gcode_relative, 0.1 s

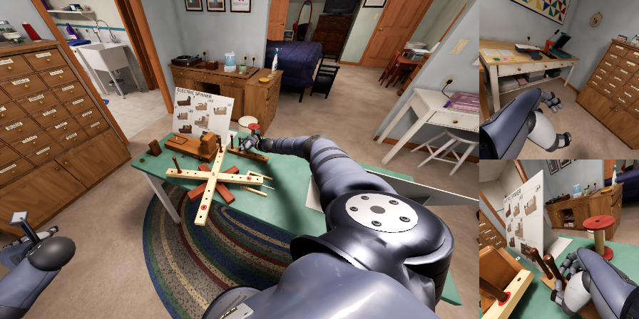R 698 -462 55, 50 65 -57, 79 -61 0, 2, tips 18 34 106, 19 57 108, 7 44 68, -10 40 61, -21 39 54. L 617 339 159, 82 0 -57, 0 -100 0, 49, tips 15 -15 124, 24 -78 126, 6 -78 125, -10 -40 66, -21 -39 59. Base. Head -36 45. Camera 116 -48 665, 57 -41 -71, -59 -81 0

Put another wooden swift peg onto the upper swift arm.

T1 G91 G1 X0.0 Y0.0 Z7.0 A0.0 B0.0 C0.0 S0.0
T2 G91 G1 X0.0 Y0.0 Z0.0 A0.0 B0.0 C0.0 S48.4
